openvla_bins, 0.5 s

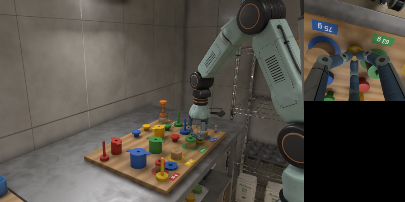R 206 156 1046, 1 97 26, -79 16 -59, 9, tips 0 -12 146, 11 7 146, -11 6 146. Base. Camera 477, 0 -97 -26

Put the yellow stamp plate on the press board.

100 90 83 128 128 128 0 128 128 128 128 128 128 128 128 128 128 128 128
